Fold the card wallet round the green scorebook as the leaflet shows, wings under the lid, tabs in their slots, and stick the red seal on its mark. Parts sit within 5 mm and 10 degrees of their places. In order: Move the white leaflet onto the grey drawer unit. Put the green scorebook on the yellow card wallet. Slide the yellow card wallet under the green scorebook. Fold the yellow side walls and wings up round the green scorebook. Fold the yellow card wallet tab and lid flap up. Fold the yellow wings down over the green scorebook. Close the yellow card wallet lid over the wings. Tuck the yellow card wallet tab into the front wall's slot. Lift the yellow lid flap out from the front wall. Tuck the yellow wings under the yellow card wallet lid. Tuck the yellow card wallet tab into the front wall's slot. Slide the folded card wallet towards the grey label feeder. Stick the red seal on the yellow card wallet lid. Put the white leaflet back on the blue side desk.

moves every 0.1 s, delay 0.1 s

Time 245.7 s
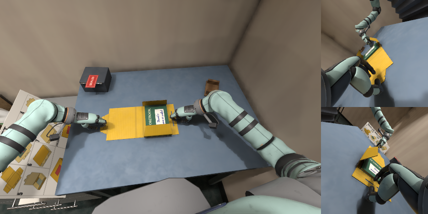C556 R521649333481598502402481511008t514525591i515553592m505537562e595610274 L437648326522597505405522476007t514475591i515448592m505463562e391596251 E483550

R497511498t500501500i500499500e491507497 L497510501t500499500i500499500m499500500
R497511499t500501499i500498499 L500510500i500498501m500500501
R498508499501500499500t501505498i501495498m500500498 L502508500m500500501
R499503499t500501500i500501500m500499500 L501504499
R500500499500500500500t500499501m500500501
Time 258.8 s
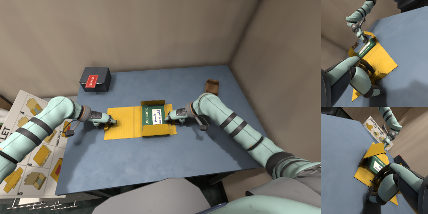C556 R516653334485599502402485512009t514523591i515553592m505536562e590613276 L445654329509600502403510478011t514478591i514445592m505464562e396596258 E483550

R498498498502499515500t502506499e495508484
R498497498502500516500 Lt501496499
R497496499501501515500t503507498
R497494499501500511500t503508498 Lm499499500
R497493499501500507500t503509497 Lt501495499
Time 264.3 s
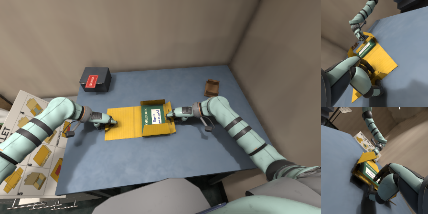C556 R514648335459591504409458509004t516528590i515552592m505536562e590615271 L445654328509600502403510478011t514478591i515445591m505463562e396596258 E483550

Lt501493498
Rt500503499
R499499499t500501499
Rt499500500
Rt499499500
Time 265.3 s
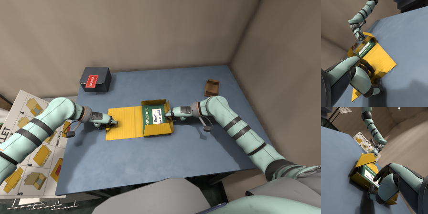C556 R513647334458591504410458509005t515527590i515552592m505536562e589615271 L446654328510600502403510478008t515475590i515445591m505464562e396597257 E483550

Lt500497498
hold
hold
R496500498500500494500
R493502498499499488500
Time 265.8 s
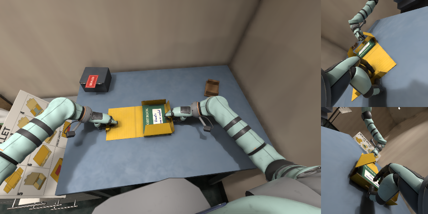C556 R512648334462592504408461509006t514526591i515552592m505536562e589614272 L446654328510600502403510478008t514475590i515445591m505464562e396597257 E483550

R491501498499499487500
R491500498499500488500t501501499 Lt501498499
R491499498499500492500t501502499 Lm500500501
R491499498500500497500
R493500498t501503499 Lt500498500m500499501
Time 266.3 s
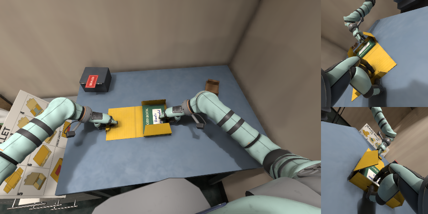C556 R509649333478598502403478509008t514524591i515552592m505536562e588612278 L446654328509600502403510478009t515476590i515445591m505464562e396597257 E483550

R494500498t501504499
hold
R497500499t501505499
Rt501506498
hold
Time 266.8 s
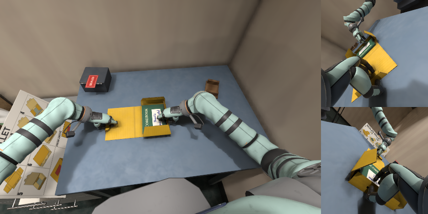C556 R507649333478598502403478509008t514524591i515552592m505536562e587613279 L445654328509600502403510478010t514477591i515445591m505463563e396597258 E483550

R499499499t501507498 Lt501496499
R504498499
R510496500 Lm500500499
R514495501t501505498
R515494501 Lt500499499i499498500
R512489500 L498496498501498499500t500500499
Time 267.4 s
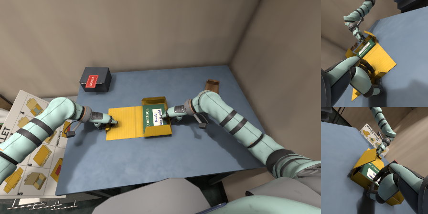C556 R513648334478598502403478509002t515530589i515552592m505536562e592611277 L446654328510600502403510478009t515475590i514444591m505463562e396597257 E483550

R507484500500501500500t500501500e506496501 L495493496501497498500t500502500i500497500
R500481501498507500500t500498501e502499500 L495490497500498499500t500505500i500496500m500501501
R494479501497514500500t499496502 L497488498499499502500i500498500m500500501
R488481502496517500500 L500487499499500504500t499507500i499496500e493488506
R484485502496517500500 L503486499499500506500t499503500i499498500e494487508
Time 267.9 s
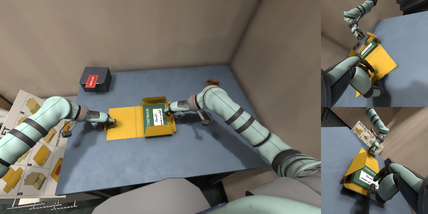C556 R512638335478598502406479527004t515528590i515552592m505536562e593610277 L444649327508600502404508475017t514481590i514440591m505463563e392593256 E483550

R482489502496517500500 L509487500498500506500t499506500i499495500
R480491501497517500500t500499500 L514490501498500506500t500503500i500497500
R479494500497518501500 L513495499t499506500i499494500
R479496501496518501500 L509498497t500503500i500497500
R478498501496517500500 L507499496500500500500t499506502i499494502
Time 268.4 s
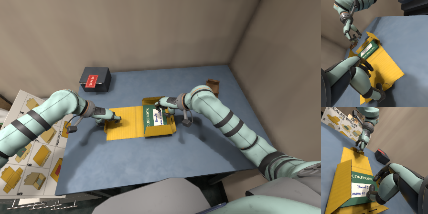C556 R501635336478598501421482558005t515527590i515552592m505536562e583616277 L449645327500600500403500474027t513488590i513433591m505463563e392590260 E483550

R477499500497517500500 L507499496t500503500i500497500
R478501500497517500500 L508499496t501506504i500494504
R479503500497517500500 L508499496t500504503i500497503
R480505500497518500500 L508499497t499506506i500495506
R480506499496518500500e468506492 L508499497t499502502i500499502
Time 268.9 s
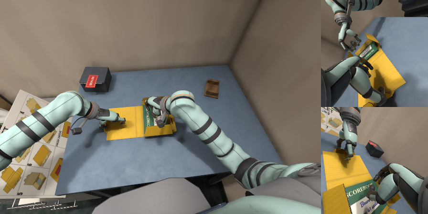C556 R489636337479598501444487582006t515527590i515552592m505536562e565622273 L454645326500600500403500474038t513495595i513426596m505463563e394591261 E483550

R480509499496517500500e475503498 L508498496t500505506i500495506
R482510499497517500500e480501501 L508498496t500501503i500498503
R486511499497517500500e483500501 L508499497t500505506i500496507
R490510499497517500500e485499501 L508499497t501503504i500498502
R494508498496517500500e486500501 L508500496t501506504i500495503
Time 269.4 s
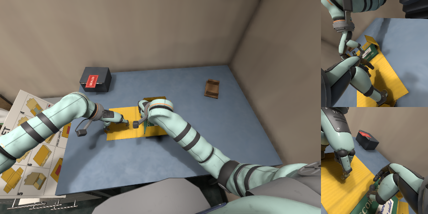C556 R480643337479598501474493596006t515526590i515552592m505536562e554623272 L458646324500600500403500474047t513501603i512420604m505463563e395592261 E483550

R498505498497516500500e488500501 L507502496t500502502i500498501
R499502499498510500500e493499501 L505506498t499505500i500495500
L502510499t499502500i500499500
L502508500t500506499i501495499
L503503500
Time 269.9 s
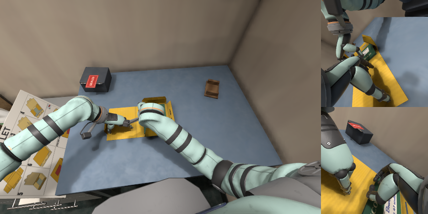C556 R479645337479598501490497599006t515526590i515552592m505536562e551623273 L460650324500600500403500474056t513507604i512414605m505463563e397594261 E483550

L502503499
L501506499
L500504499i500499500
hold
hold
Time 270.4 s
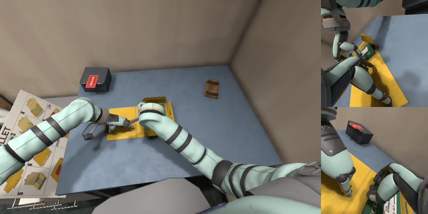C556 R479645337479598501489497599006t515526590i515552592m505536562e551623273 L461651324500600500403500474061t513511603i513411604m505463563e397595261 E483550

Li500499500
hold
hold
R501499500
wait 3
R499510500e507498507
R498521500501499500500e514497513
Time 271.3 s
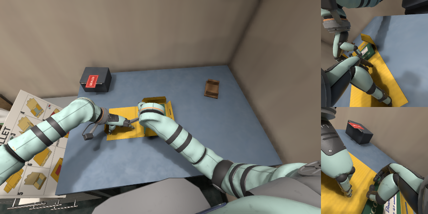C556 R479647337479598501489497599006t515526590i515552592m505536562e552622274 L461651324500600500403500474061t513511603i513411604m505463563e398595261 E483550

R499519500e513497511
R502513500e509497508
R504507500
R505502500
R507499501
